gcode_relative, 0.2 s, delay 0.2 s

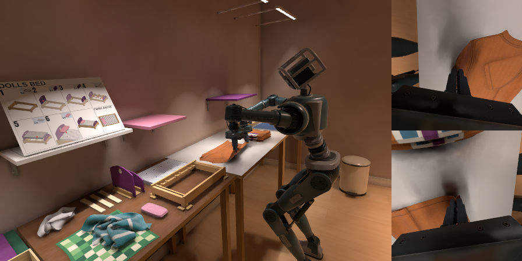R 457 -129 824, -17 0 -98, -98 0 17, 4. L 397 188 866, -4 0 -100, 100 -3 -4, 4. Base. Camera -254 1430 1362, 60 -76 -25, -80 -60 -7

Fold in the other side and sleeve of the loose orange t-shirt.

T1 G91 G1 X8.4 Y-0.1 Z2.7 A-0.1 B3.7 C-0.2 S5.2
T2 G91 G1 X24.0 Y-0.1 Z9.5 A0.3 B1.8 C0.0 S5.2
